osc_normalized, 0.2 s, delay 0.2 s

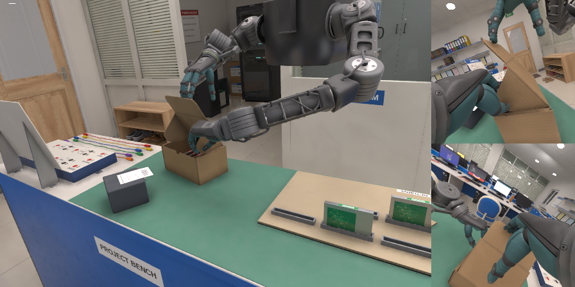R 544 -22 269, 24 13 -96, 95 16 26, 96, tips 15 -12 123, 21 106 124, 4 106 125, -12 106 122. L 613 42 129, -10 -54 -84, -35 81 -47, 4, tips 16 -37 124, 21 -57 126, 4 -54 126, -13 -48 122. Base. Camera 1102 745 465, -57 -74 -36, -76 64 -10

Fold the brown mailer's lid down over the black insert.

[0.072, 0.003, -0.037, -0.017, 0.085, 0.001, -1.00, 0.000, 0.000, 0.000, 0.000, 0.000, 0.000, 0.000, 0.000, 0.000, -0.003, 0.008, -0.005, 0.000, 0.000, 0.000, 0.000, 0.000, 0.000, 1.00, 0.000, 0.000, 0.000, 0.000, 0.000, 0.000, 0.000, 0.000, 0.000, 0.000, 0.000, 0.000, 0.000, 0.000, 0.000]
